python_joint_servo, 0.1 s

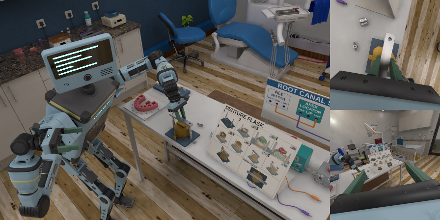R joints 50 60 59 138 -78 83 11, 326 -369 1274, 87 48 -7, 48 -86 13, 110. L joints 138 42 -105 104 -89 69 37, 568 175 987, 31 -14 -94, -43 -90 -1, 26. Torso joints 388. Base. Camera 987 -943 1969, -34 72 -61, 93 35 -9
right.servo_j([0.864, 1.054, 1.030, 2.410, -1.355, 1.455, 0.189])
right.gripper.move(0.110)
left.servo_j([2.402, 0.733, -1.826, 1.811, -1.547, 1.205, 0.641])
left.gripper.move(0.026)
torso.move(0.388)
base.move(0.000, 0.000, 0.000)

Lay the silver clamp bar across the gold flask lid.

right.servo_j([0.864, 1.054, 1.031, 2.410, -1.354, 1.456, 0.189])
left.servo_j([2.395, 0.735, -1.828, 1.815, -1.556, 1.199, 0.645])
left.gripper.move(0.000)
